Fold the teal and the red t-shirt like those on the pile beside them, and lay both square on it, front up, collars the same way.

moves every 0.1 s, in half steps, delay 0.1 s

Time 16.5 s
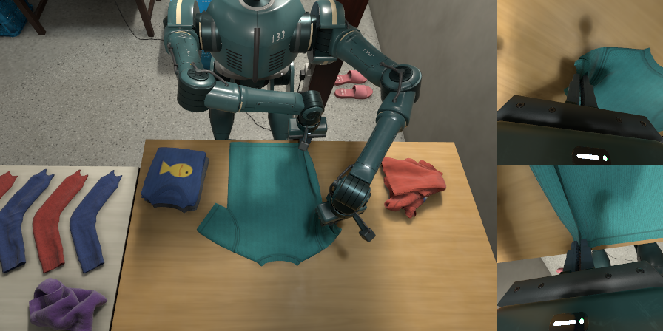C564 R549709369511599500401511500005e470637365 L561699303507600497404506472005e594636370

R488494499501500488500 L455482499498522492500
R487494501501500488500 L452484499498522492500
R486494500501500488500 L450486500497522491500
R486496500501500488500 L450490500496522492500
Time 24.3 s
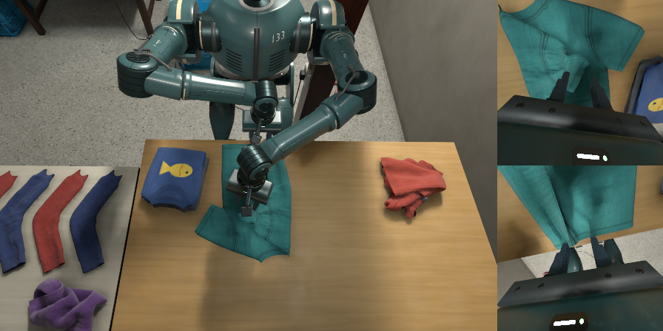C564 R511698368499600500400499501040e439626367 L502696315494599488407499536040e567634365

Re502496501
R500500500500500500500
R502500501500500500495 L501502498500500500496
R510500500 L508502491500496500500
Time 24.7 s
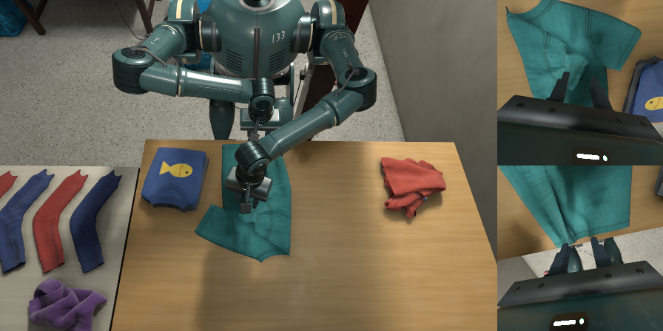C564 R511696368500600500400500500040e438625368 L502695315495599487406500535040e566633365

R519502501500500500492 L518502483503490499490
R526502501 L525504478503488499500
R528502502498500499492 L527504475501486498493
R528504502 L530506474500484500500
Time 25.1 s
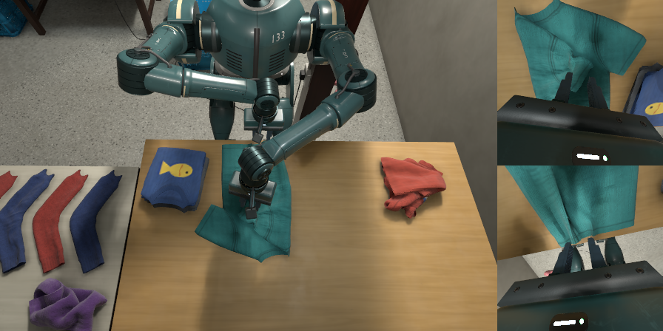C564 R514696368500600500400500500029e441625368 L505695312496599488404500529029e567634365

R528504502500500500492 L530510474502484501492
R528506502 L530512474503482499500
R526508501500500500494 L526514476501482498494
R522510500 L523516480501482498500
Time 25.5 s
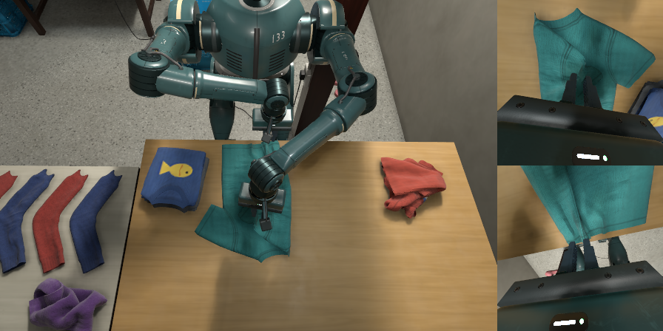C564 R520697368500600500400500500014e447626367 L511697307498599489401500517014e567636364

R517510500498500499494 L523518480502482501493
R512512501 L520518482502482501500
R509514501 L517518485501486498500
R506518502 L512520489501492498500
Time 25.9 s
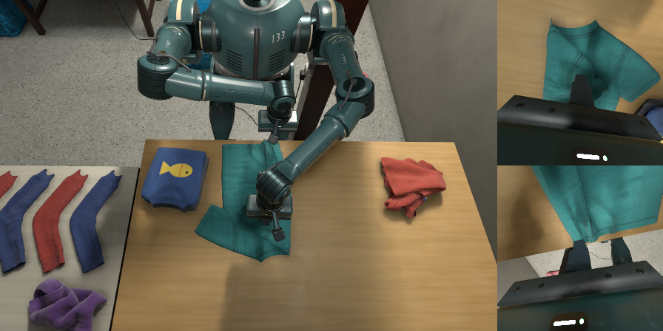C564 R524700368500600499400500500000e451627366 L516701302499599490400499504000e567639363

R504524501 L511524491
R503528499 L508526491
R501530498 L506526492
R500530500 L503526495
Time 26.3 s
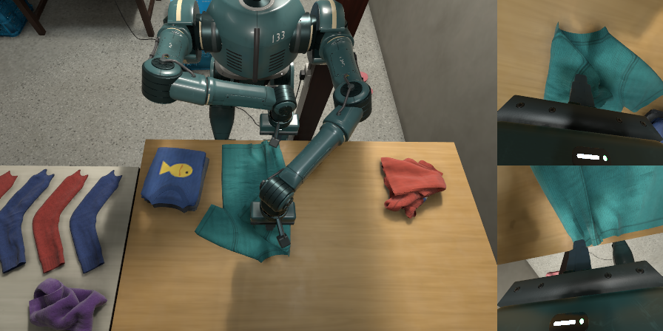C564 R525705368500600499400500500000e453629365 L519706300500600490400500500000e567643363

R500526500 L504522498
R502516501 L504512498
hold
hold
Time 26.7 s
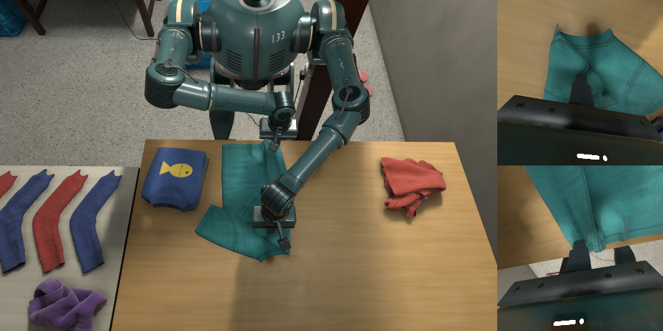C564 R525710368500600499400500500000e454632364 L519710299500600490400500500000e567645362

hold
R500502500 L498502499
R500506500502500501500 L498508499
R500510500 L500510500
R500510500 L500510500497500501500
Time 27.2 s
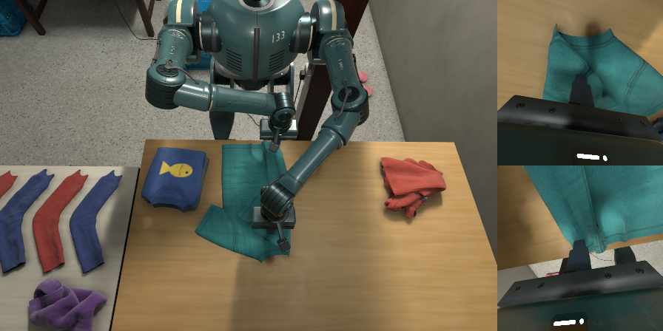C564 R525711368500600500400500500000e454632364 L519711299500600490400500500000e566646362

R500506500501498498500 L500506500
hold
R498502499500500500500 L500504500
hold
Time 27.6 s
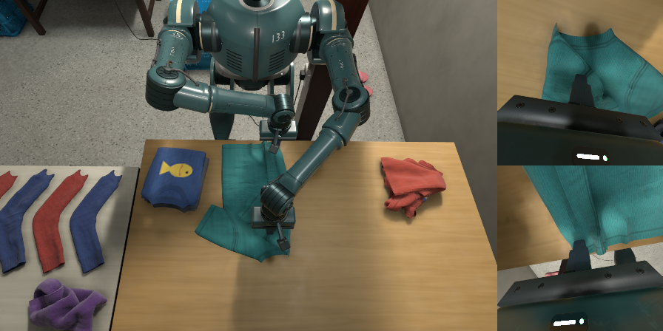C564 R525712368500600500400500500000e454633364 L519712299500599489400500500000e567646362

R500502500
L501502498
R503502499 L503502499
R506502499
R507502500 L504502498
R509500501 L507502497
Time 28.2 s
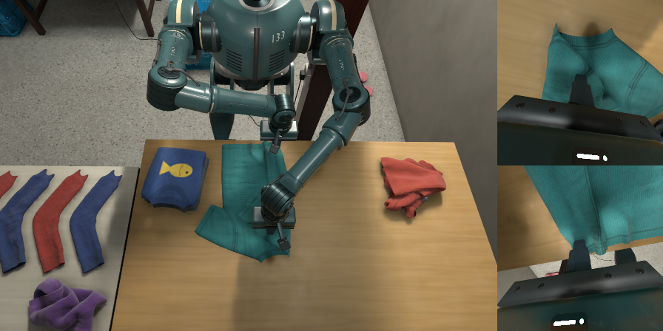C564 R526712368500600500400500500000e455634364 L520712299500599489400500500000e567646362

R512502501 L507502497
R514502500 L507502497
R516502501 L507502497
R518502502 L508502496
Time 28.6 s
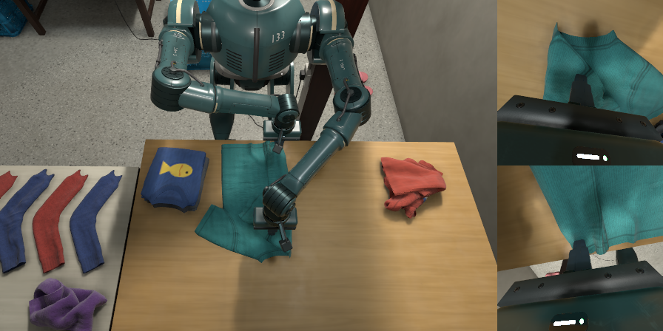C564 R528712369500600500400500500000e457634364 L521712298500599489400500500000e568646362

R519502501 L509502497
R522502500 L509502497
R523500501 L511502495
R523502501 L511502495
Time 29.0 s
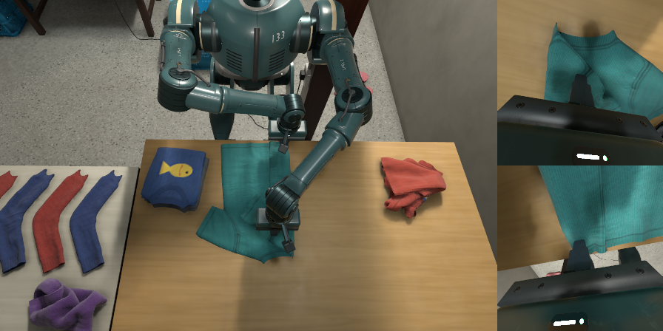C564 R533712369500600500400500500000e462635364 L523712298500599489400500500000e569646362

R526502501 L511502495
R528500502 L511502495
R528502502 L513502495
R529502500 L513502495
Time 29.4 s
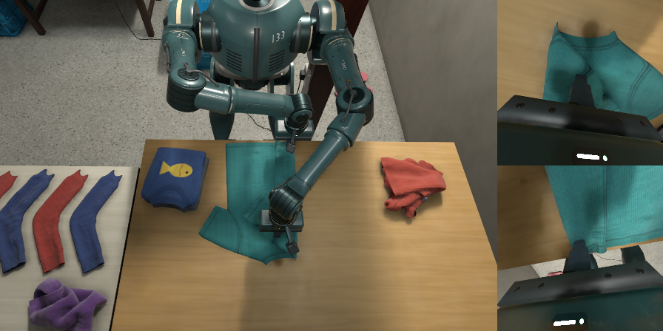C564 R538712369500600500400500500000e466636365 L525712297500599489400500500000e569646362

R523502501 L511502495
R512502501
hold
hold
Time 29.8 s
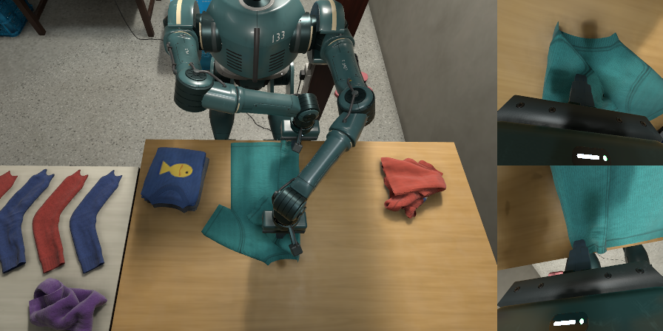C564 R542712369500600500400500500000e470637365 L526712296500599489400500500000e570646362

R501482498
R501464498
R500460500500502500500
R496466499500502500510
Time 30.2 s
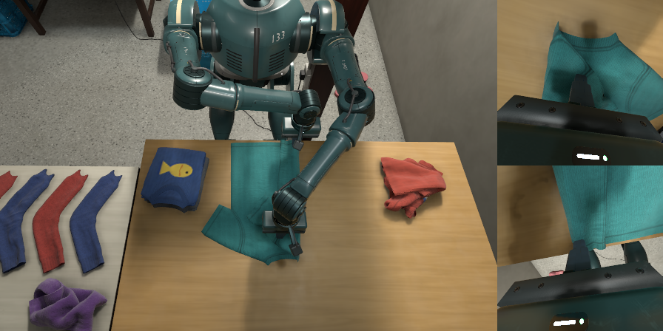C564 R542707369500600500400500500000e469635366 L526712296500599489400500500000e570646362

R488472497500504500508
R476476496500506500510
R458480494500506500500
R445482492500506500507
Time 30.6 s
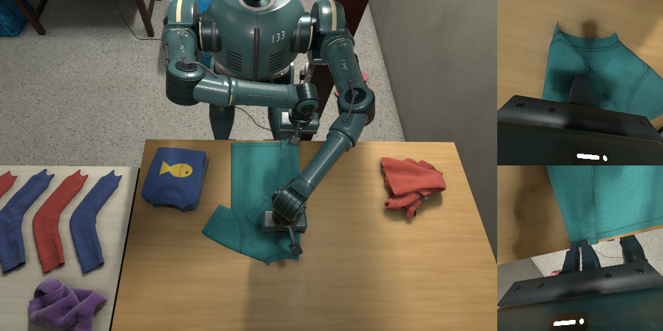C564 R538701369500600500400500503010e466631366 L526712296500599489400500500000e570647362

R433482488500508500500
R425484486500508500506e426480503
R417488483500508500500
R416490482502508501504
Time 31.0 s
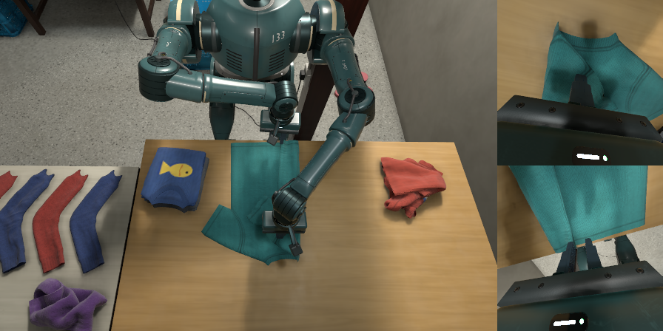C564 R521697366501600500400501510020e447627366 L526712296500599489400500500000e570646362

R420494479502508501500
R428496478500508500500
R431500473499510502500
R434500465501510503500
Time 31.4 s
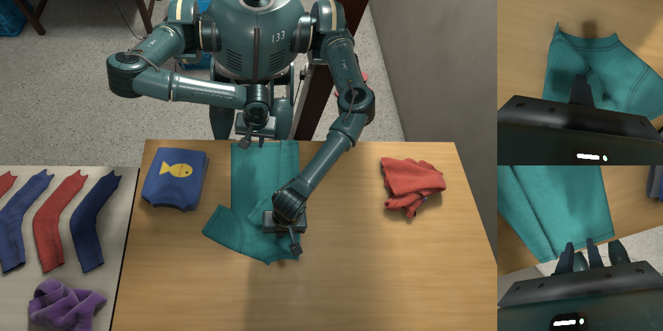C564 R506696362501600500401501515024e434627368 L526712296500599489400500500000e570646362

R434500458502510501500e446506516
R436500452500512500500e449504519
R438500446500512500500e454506517
R443502442499510502500
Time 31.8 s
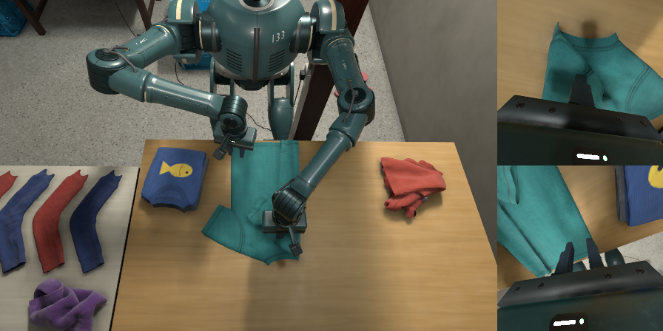C564 R492696353501600500403501524024e422629371 L526712296500599489400500500000e570646362

R449502439499510502500
R457502439500510500500
R464500439500510500500
R472500442499510502500
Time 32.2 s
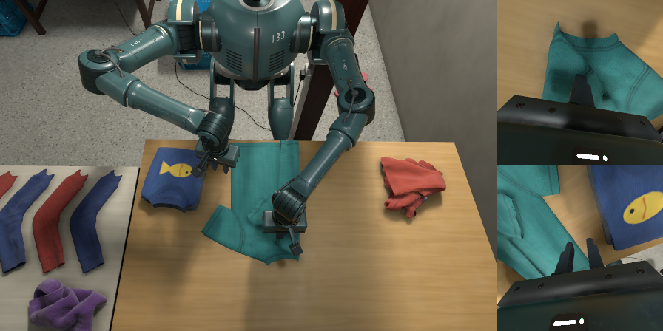C564 R481696340501600500405501531024e415631373 L526712296500599489400500500000e570646362

R481502446499510502500
R488504446500510500500
R491506446500510500500
R493508447500510500500
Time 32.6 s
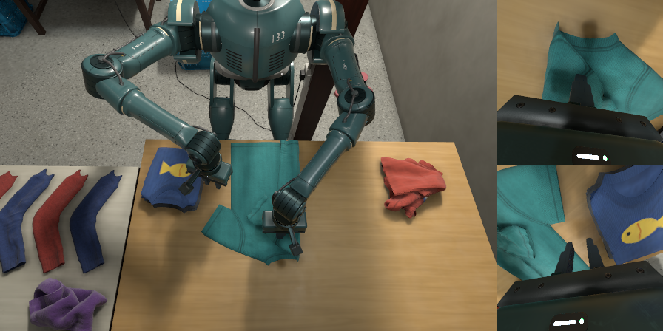C564 R477697327500600501408500539024e418634371 L526712296500599489400500500000e570646362

R493512449497510501500
R495512451497510501500e522506489
R497512454500510500500e528504487
R499510458500508500500e526510486
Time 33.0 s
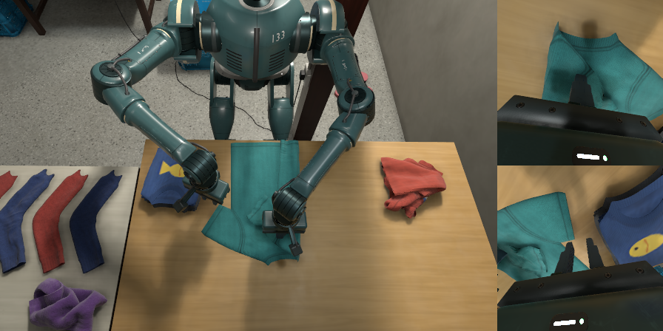C564 R476699317500600500411500545024e421636369 L526712296500599489400500500000e570646362

R501506474e516508491
hold
hold
hold
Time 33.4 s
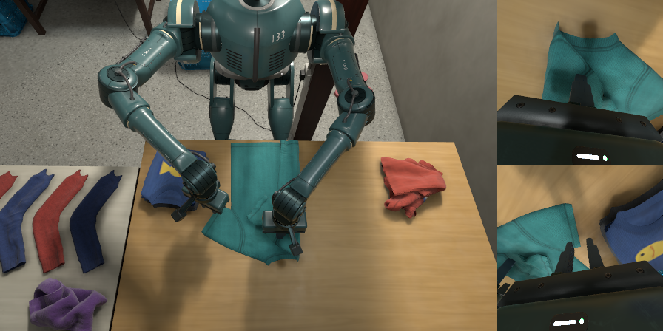C564 R476700313500600500412500547024e425637367 L526712296500599489400500500000e570646362

R502508489500502500500
R506514480
R510522475500504500500
R510526475
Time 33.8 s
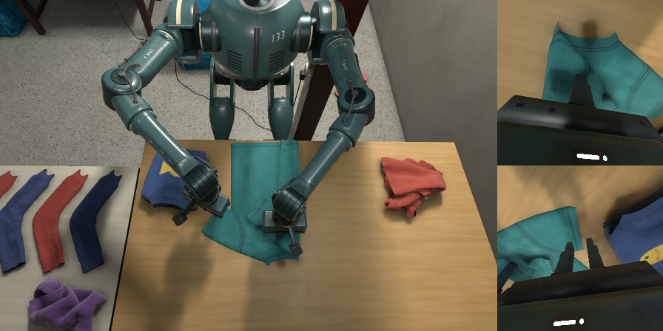C564 R477703309500600500413500549024e428639366 L526712296500599489400500500000e570646362

R507530478500504500500
R503530481
R502530487
R500526493
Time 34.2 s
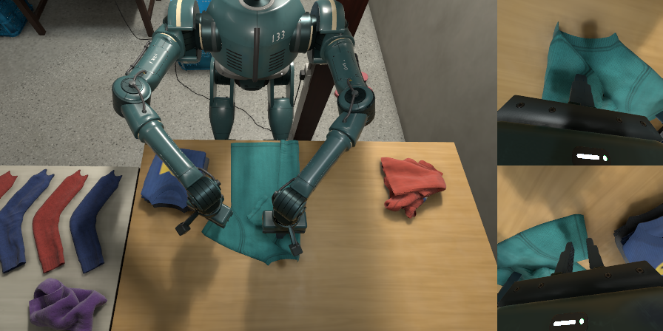C564 R478708306500600500413500550024e432643364 L526712296500599489400500500000e570646362

R499516497
hold
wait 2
R500504500
R501510498
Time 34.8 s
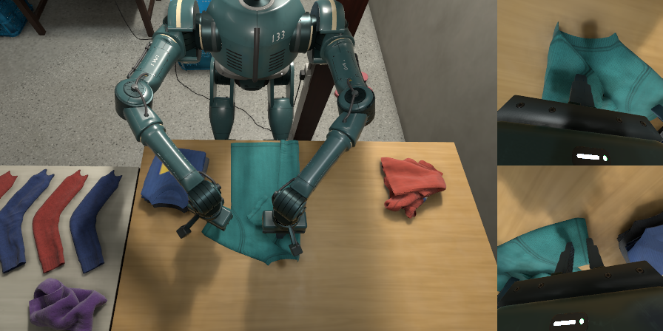C564 R478711305500600500413500550024e432645363 L526712296500599489400500500000e570646362

R501514498499500502500
R500514500
R500514500
R500512500
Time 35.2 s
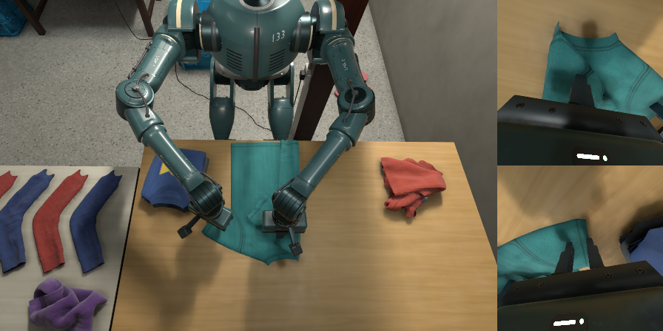C564 R478712305499600499413500550024e433645363 L526712296500599489400500500000e570646362

R500510500500500500497
R500510500501500498496
hold
R499510502502500501503
hold
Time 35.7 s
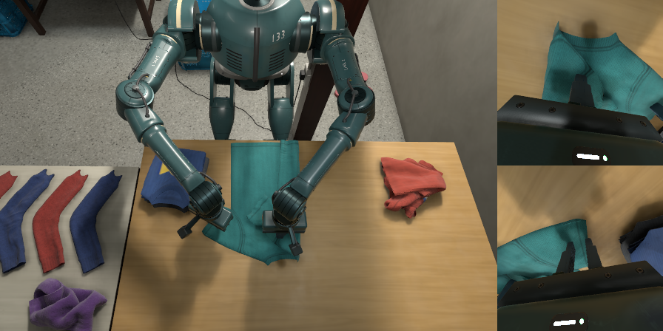C564 R478712305500600499413500550021e433645363 L526712296500599489400500500000e570646362

hold
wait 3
R497508501 L501502498
L505502496
L509502497
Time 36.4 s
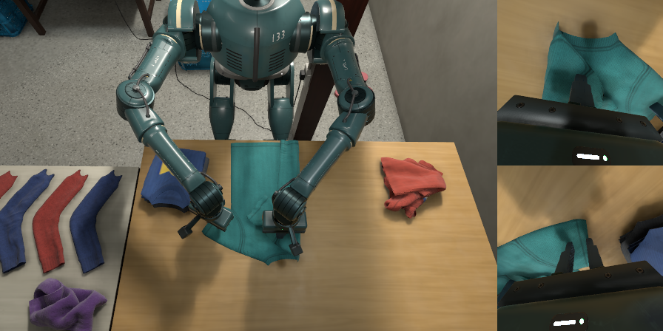C564 R478712305499600499413500550024e433645363 L526712296500599489400500500000e570646362

L511502495
L512502493
L513502495
L513502495
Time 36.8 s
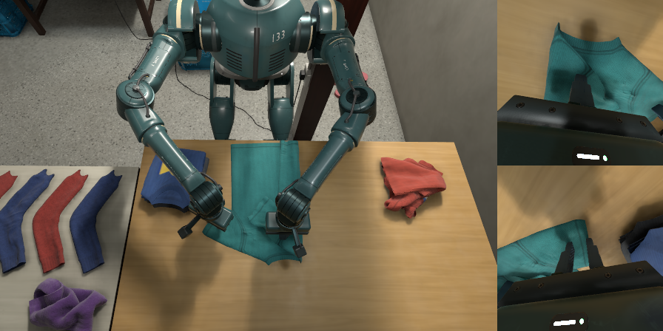C564 R478712305499600499413500550024e433645363 L529712295500599489400500500000e571647362

L514502493
L516502494
L516502494
L514502493
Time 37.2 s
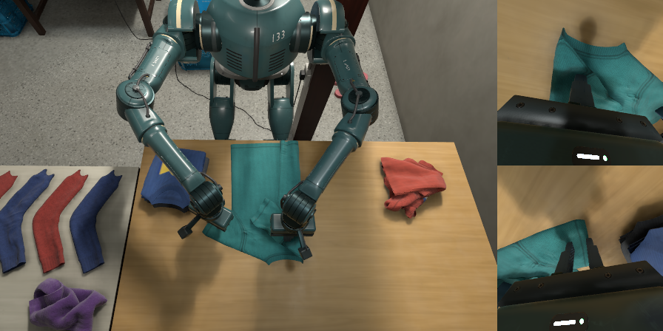C564 R478712305499600499413500550024e433645363 L532712294499599489400500500000e573647362

L514502493
L513502495
L513502495
L511502495
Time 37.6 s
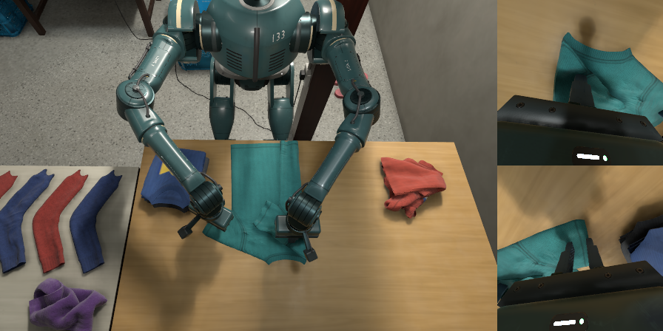C564 R478712305499600499413500550024e433645363 L535712293499599489400500500000e574647362

L511502495
L508502496
hold
hold
